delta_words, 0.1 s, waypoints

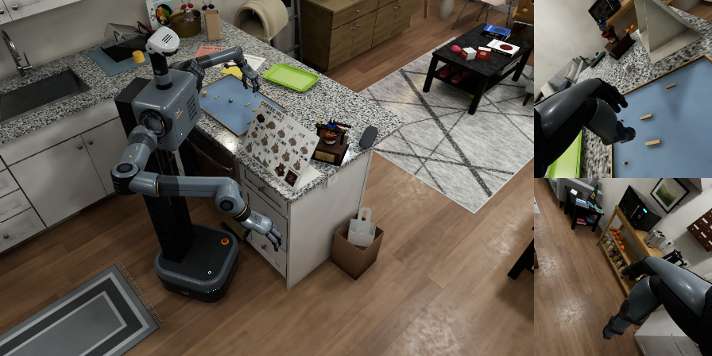R -44 1179 865, 0 100 0, 97 0 -26, 96, tips 16 -13 122, 29 106 123, 6 107 124, -18 107 121. L -128 1351 2053, 0 100 1, -83 0 55, 42, tips 17 -18 124, 26 -76 124, 6 -77 125, -13 -41 66. Base. Camera 1494, -2 71 70, 100 2 0

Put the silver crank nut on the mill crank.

R right 0 tipaway 0t500501500i500501500r500500500 L left 96 down 46 away 47 cw 21 tipleft 1 open 1t500500500i500501501m500500501r500500500 B500500500
